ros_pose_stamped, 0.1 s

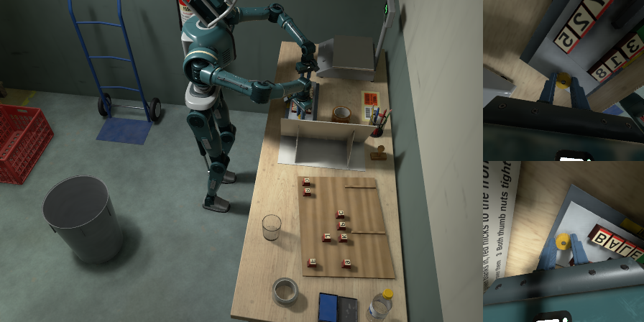R 522 -125 51, 1 0 -100, -63 78 0, 26. L 525 169 51, 0 0 -100, -89 -45 0, 26. Base. Camera 520 -1734 1560, -13 64 -76, 99 17 -3
right_pose: {position: {x: 0.5225, y: -0.1252, z: 0.0508}, orientation: {x: -0.332, y: 0.943, z: 0.000, w: 0.006}}
right_gripper: {position: 0.0263}
left_pose: {position: {x: 0.5248, y: 0.1686, z: 0.0506}, orientation: {x: 0.852, y: -0.524, z: 0.000, w: 0.001}}
left_gripper: {position: 0.0259}
base: {forward: 0.0000, left: 0.0000, turn_left: 0.000}

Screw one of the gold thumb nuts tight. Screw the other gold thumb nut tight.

right_pose: {position: {x: 0.5225, y: -0.1253, z: 0.0509}, orientation: {x: -0.236, y: 0.972, z: -0.001, w: 0.006}}
right_gripper: {position: 0.0000}
left_pose: {position: {x: 0.5248, y: 0.1686, z: 0.0506}, orientation: {x: 0.795, y: -0.606, z: 0.000, w: 0.001}}
left_gripper: {position: 0.0003}
base: {forward: 0.0000, left: -0.0002, turn_left: 0.000}
